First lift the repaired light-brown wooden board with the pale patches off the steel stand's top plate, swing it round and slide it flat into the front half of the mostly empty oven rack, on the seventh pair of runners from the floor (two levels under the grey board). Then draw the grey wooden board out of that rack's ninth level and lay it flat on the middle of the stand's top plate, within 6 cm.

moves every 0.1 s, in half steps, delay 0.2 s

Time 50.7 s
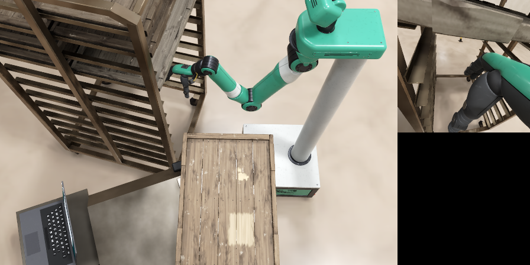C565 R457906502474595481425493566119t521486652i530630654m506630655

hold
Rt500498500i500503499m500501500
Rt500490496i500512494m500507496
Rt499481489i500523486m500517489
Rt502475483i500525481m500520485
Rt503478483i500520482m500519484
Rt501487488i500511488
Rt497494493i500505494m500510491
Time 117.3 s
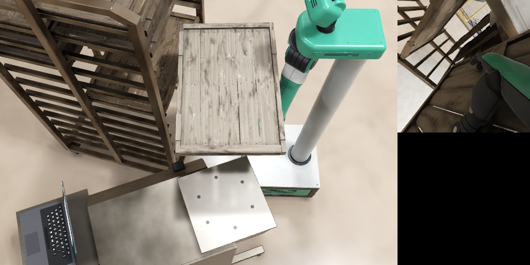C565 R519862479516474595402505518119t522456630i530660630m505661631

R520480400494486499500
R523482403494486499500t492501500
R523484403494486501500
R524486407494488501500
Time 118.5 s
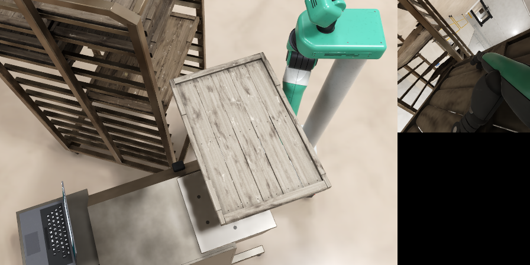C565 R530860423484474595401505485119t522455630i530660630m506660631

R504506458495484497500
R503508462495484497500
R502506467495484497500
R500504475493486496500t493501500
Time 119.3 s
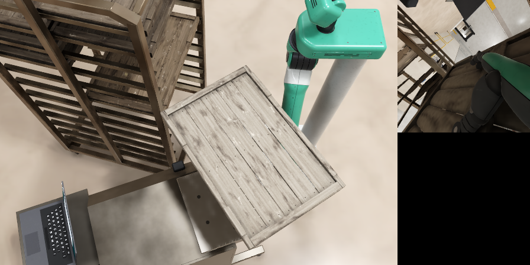C565 R531865406464474589407505464119t521456630i530660630m506661631

hold
hold
Rm494497501
R498494500493500496500
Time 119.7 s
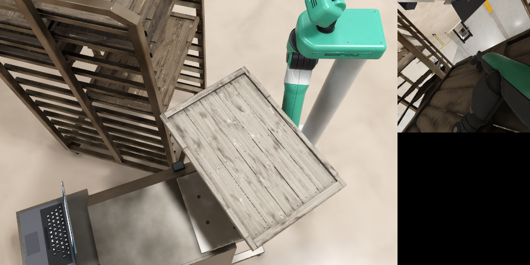C565 R531866406463473589407506463119t521455630i530660630m506660632

R499498496493496496500
R500504492495490497500
R501508486495486497500
R500514484495484497500
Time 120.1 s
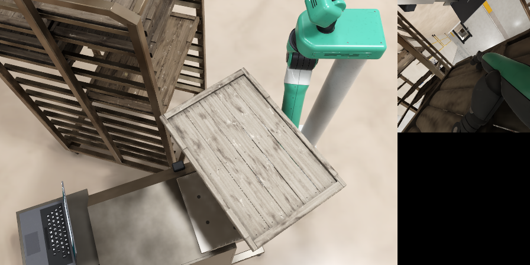C565 R531867405460474588409505460119t521455630i530660630m506660632

R501518480495482497500m494498500
R501520478495478497500
R502524476495474497500t493502501m494499500
R501530478495470495500
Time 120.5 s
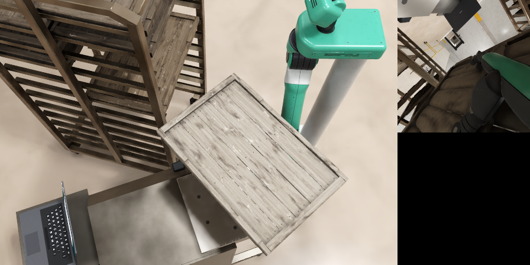C565 R531872399448473581415505447119t521455629i530660630m506659631

R502532482495466495500
R503534488495466495500
R503536497495466495500
R504540501497466495500
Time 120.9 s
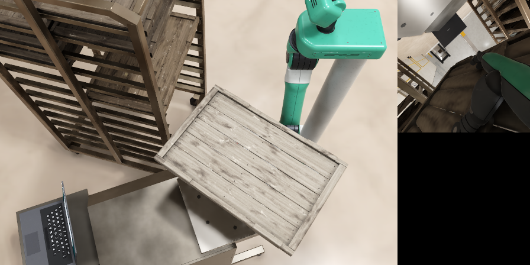C565 R530881394430474566431505428119t522455630i530660630m506660631

R503542505497466495500
R503542507497466493500
R500544508497466493500
R500544510497466495500m494499501
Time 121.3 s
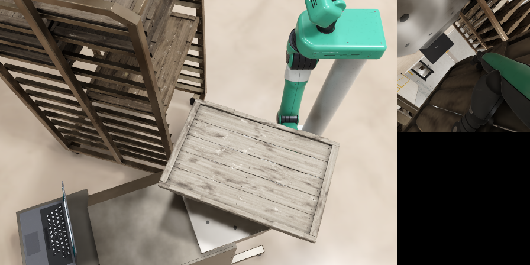C565 R531891393416473548449505414119t522455630i530660630m506660631

R499544512497466495500t491502500
R501542513499468494500
R502542511499468494500
R502538511499468494500m495498502
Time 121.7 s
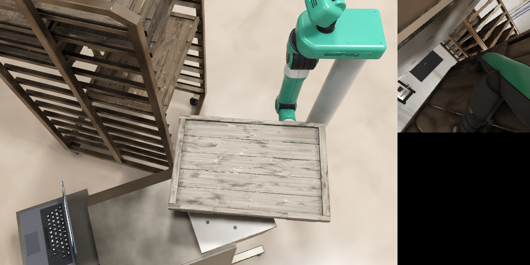C565 R531904394406474521477505403119t522456630i530660630m505661631

R501532513501468494500t492501500
R503526513501470494500
R507522514499472494500m495497501
R507518514499474496500
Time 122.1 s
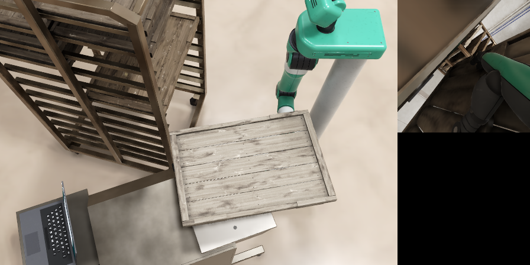C565 R531912395404474499499505400119t521456630i530660630m506661632

R507514514501474496500t492501500
R507510516501476494500
R507504516501478494500
R508502516503480495500
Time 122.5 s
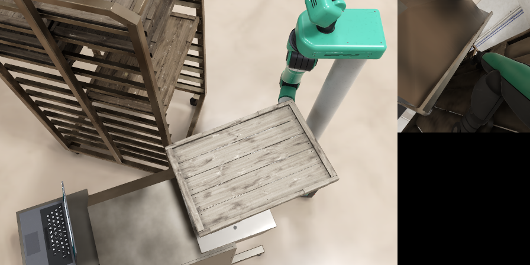C565 R533917397406473479521504402119t521455630i530660630m506660631

R510500519503480497500
R510498519501480496500
R510502519501482494500
R512504519501482494500
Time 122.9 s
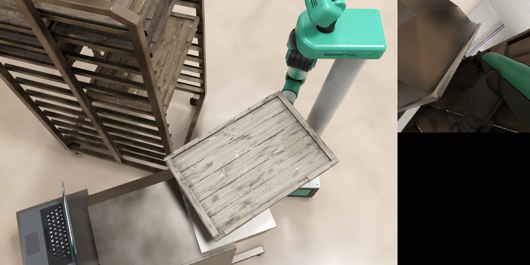C565 R536916399412474461539505408119t522455630i530660630m506660631

R513508522501482496500
R514510520503484497500m494498501
R513508515505484495500
R511510513505486495500
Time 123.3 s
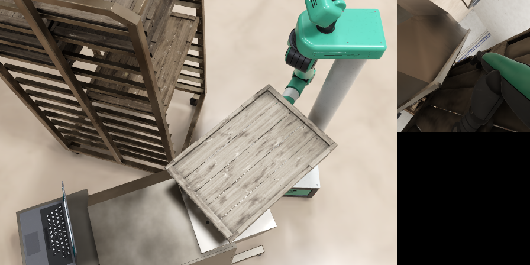C565 R538916402418473449551504414119t522455630i530660630m506660631

R510514511505486495500
R508514508505488495500t491501500m493498501
R507520506507490496500
R503526503505492497500
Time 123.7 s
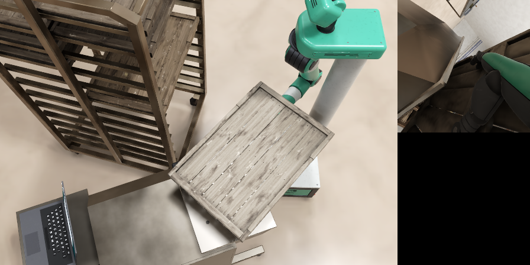C565 R540918404424473441561504421119t522455630i530660630m506660632

R502534500498496501500
R500540500493498503500
R498542500497500503500
R499538498501500502500
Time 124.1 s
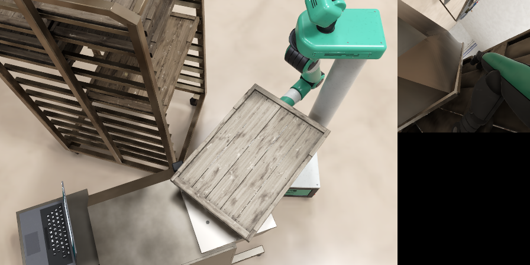C565 R541926405428468439564503423119t522455630i530660630m505660631

R500532498501502504500t490502500m495498501
R501528496499502504500
R499528496497500503500
R497524495497500503500
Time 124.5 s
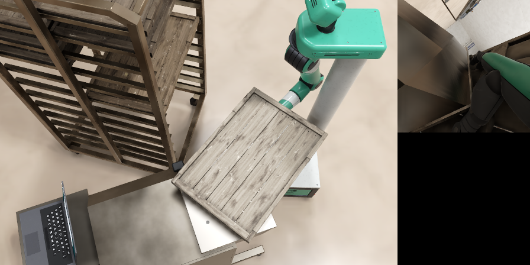C565 R541935405429463440563504423119t520455629i530660630m506660631

R497524495498502501500
R500530498501500502500t494502501
R502534500t500501501m501500500
R502528500t506499500m504501499
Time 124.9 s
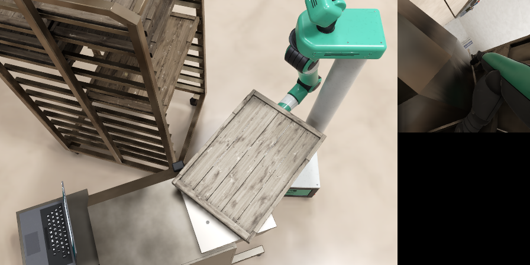C565 R541940404431458441563504423119t513457630i530660630m500659632

R502516500t508499500m505502499
hold
hold
R500500502
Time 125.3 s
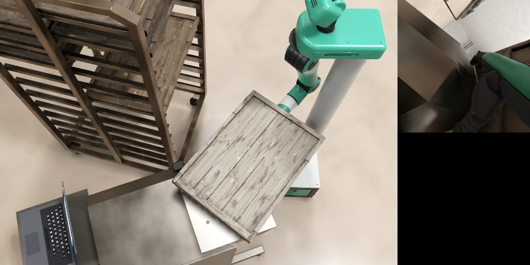C565 R541944404431459441563504423119t520456630i530660630m505660631

hold
R500500500
R507500506502502499500
R522502522507502496500
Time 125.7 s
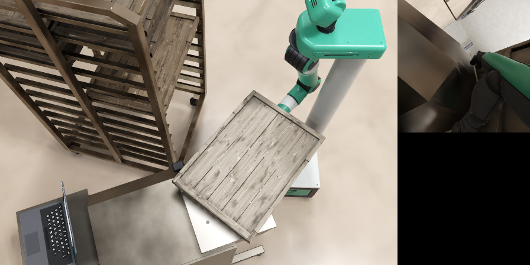C565 R541944404431459441563505423119t521456630i530660630m505660631

R538504538508502494500
R548502548
R555500554500502498500
R555500556
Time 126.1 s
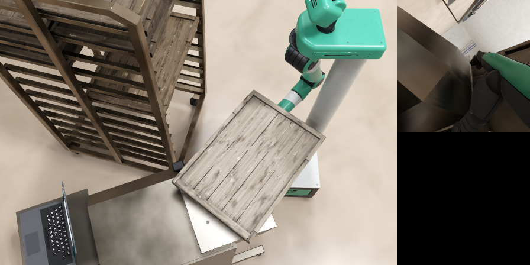C565 R547944410429464440562506422119t521456630i530660630m506660631

R552498551500502502500
R543492543497502503500
R530486530495502505500
R513480513
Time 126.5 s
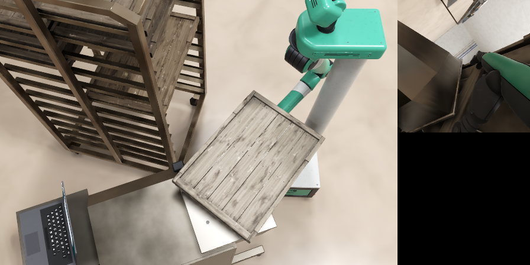C565 R559944423428464441561506421119t521456630i530660630m506660631

R503474503497500503500
R498472500497500505500
R498476500
R500480500498500501500
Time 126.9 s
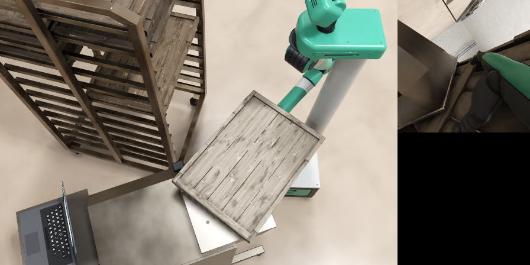C565 R561938425429460442561506421119t521456630i530660630m506660631

R500480500
R500478500
R500476500t499499499
R499474498
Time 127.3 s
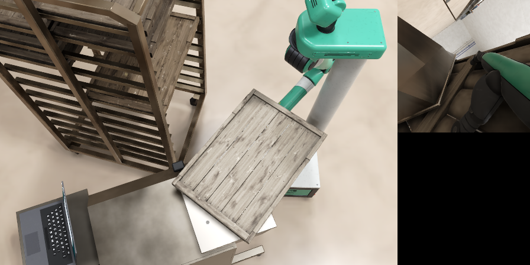C565 R561935425429460443561506421119t524456630i530660630m510661631

R494476492t495499499m495499501
R484482480t494499499m494499501
R473486467m493499501
R465490457t493501500m492498502
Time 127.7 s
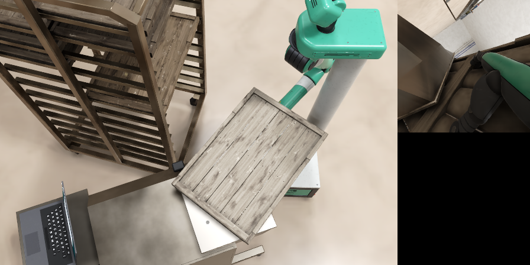C565 R560932424429459443561506421119t525455630i530660630m512661630

R462492450t492501500
R461494448t492501500m491498502
R461494448t493501500m490497502
R462494450t493501500m490497502
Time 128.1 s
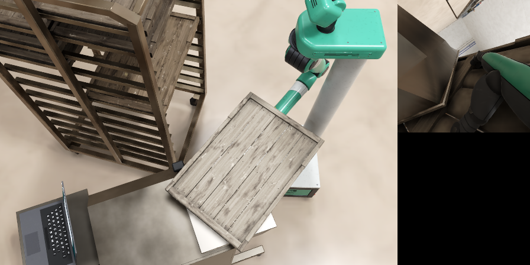C565 R552931413429458443560506420119t522455629i530660630m511662631

R466492453m489496502
R472494461m489496502
R480502473t495502501m489496502
R491520486m490495502
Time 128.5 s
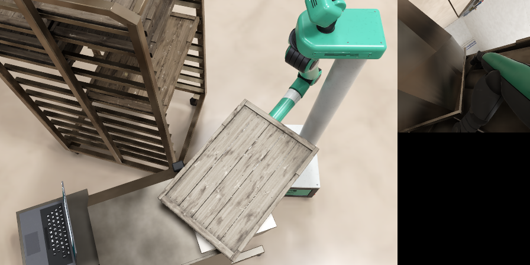C565 R545931404429458444560506420119t519455629i530660630m507662631

R495542486500496498500
R495564488t504501501m496494502
R495568486t511500502m497497501
R493532484t508501502m506502500
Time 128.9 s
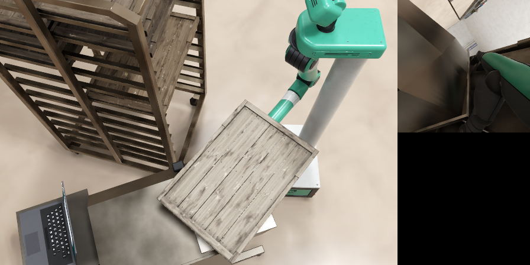C565 R544939404429461442560508421119t513456629i530660630m498657633

Rt506500501m508503499
Rt505501501m508503499
Rt504501501
Rt504501501
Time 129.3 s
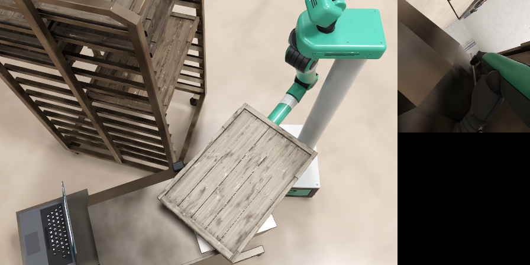C565 R543942402429459443561506421119t520455630i530660630m505659632

hold
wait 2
Rt501502502
R508506510
R520508527503500497500
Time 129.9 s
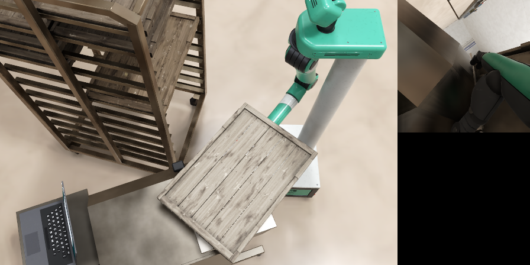C565 R543942402429459443561506421119t523455629i530660630m506660632

R530508546503502497500t499501501
R539504561t498500499
R542502565500502500500t498499499
R544502566500504500500
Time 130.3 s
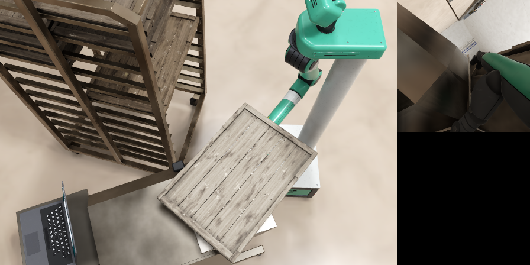C565 R549943411428461442561506421119t523456631i530660630m506660632

R539498561
R533494551498502501500
R521488534497502503500
R508482516
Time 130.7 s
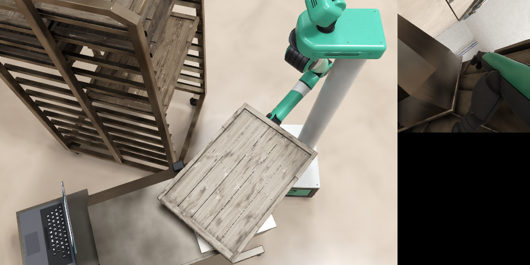C565 R558942424427461444559506420119t521455630i530660630m506660632

R501478504
R498472500
R498470500
R500468500
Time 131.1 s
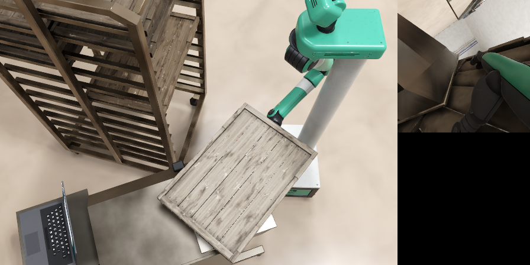C565 R559937426427460444559506419119t521455630i530660630m506660632

R500472498
R500474498m498500500
R494478492m496500500
R484484482500498498500
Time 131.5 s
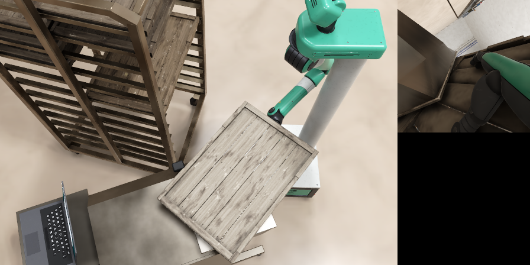C565 R559932426428458445558506419119t523455630i530660630m510660631

R473490467t497501500m494500501
R465492459501496496500
R460492453501494496500t496501500m493498502
R459494449m492497502
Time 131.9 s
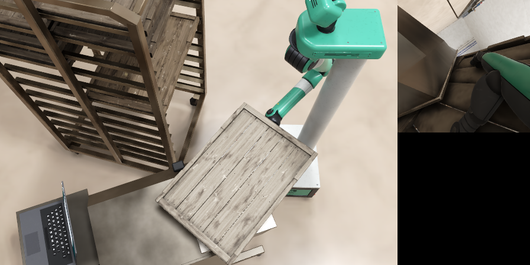C565 R554931420429459443560506420119t524455629i530660630m509662630

R459494449500496498500t495502501
R460494452500494498500m492496502
R465492457
R469494464501496496500t496502501m494496502
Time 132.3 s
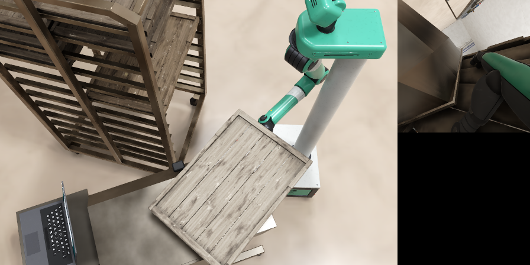C565 R546931410431458441562507422119t522455629i530660630m506662631

R481506475t495502501m496496502
R488526489t498501500
R495544497t500501501
R495556497m496494503
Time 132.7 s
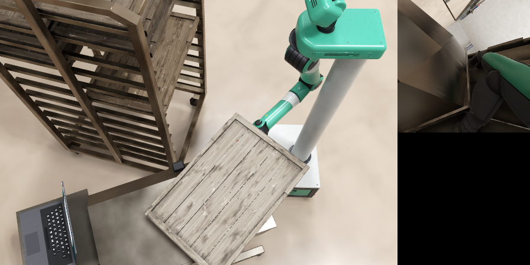C565 R542934405432459439564507424119t518455629i530660630m505662630

R497550497t502501501
R500528500t502500500m503501500
Rm505503499
Rm504504498
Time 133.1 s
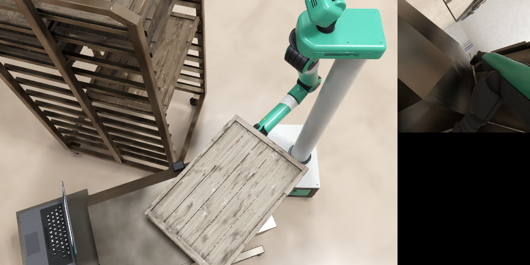C565 R542942404431459440564506423119t520456630i530660630m501657633

hold
Rm501501499
hold
hold
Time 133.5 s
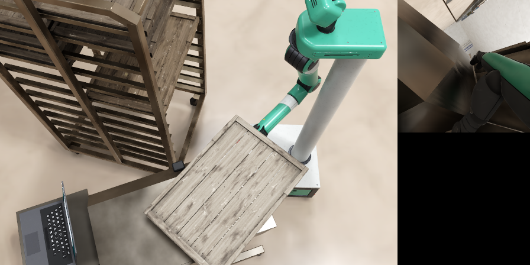C565 R542943404431460440564506423119t521456630i530660630m505660631

hold
hold
hold
R508506508
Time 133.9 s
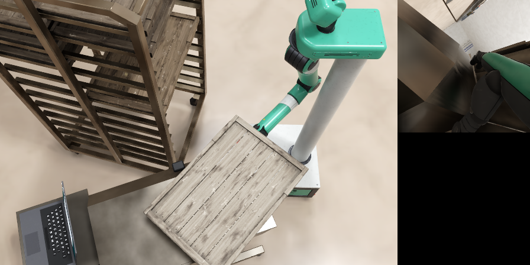C565 R542943404431460440564506423119t521456630i530660630m506660631

R517512514500502498500
R527522523503504495500
R536532529506504491500
R543540535511504488500
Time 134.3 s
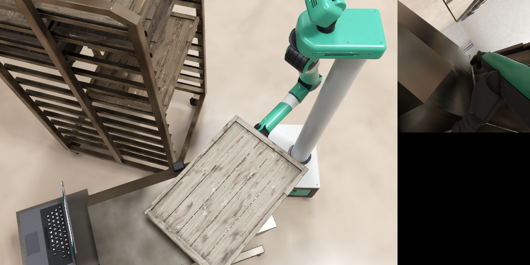C565 R545946407430462440563506423119t521456630i530660630m506660631

R547546538514504485500
R548550540515506481500
R545548537513506480500
R538542530512504482500
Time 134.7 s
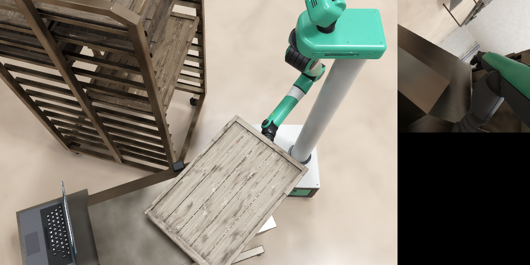C565 R555956415424476440561506421119t521456630i530660630m506660631

R529534523512504484500
R522526520509502488500
R515518514506502491500
R507510506
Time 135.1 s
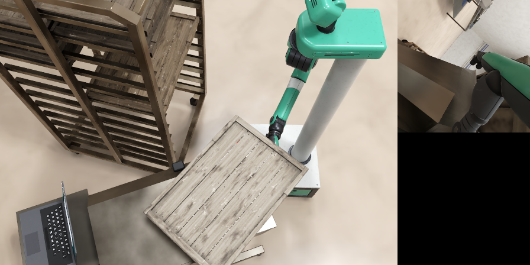C565 R561964421421489440559506420119t521456630i530660630m506660631

hold
R500500500
hold
hold
